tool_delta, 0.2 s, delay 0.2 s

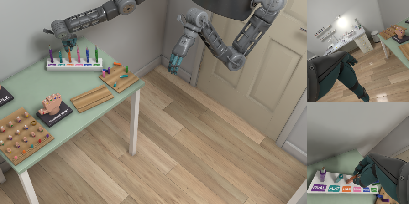R -367 1409 1556, -4 99 -11, 31 11 94, 7, tips 15 36 124, 24 58 125, 7 59 125, -10 43 55. L 190 1163 1232, 0 100 0, 52 0 85, 96, tips 15 12 123, 21 -106 124, 4 -106 125, -13 -107 122. Base. Camera 2301, 5 76 65, 100 -7 0

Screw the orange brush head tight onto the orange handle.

R499501500500493428506t500496500i500503500m500502500r500499502 L500500500 B500500500
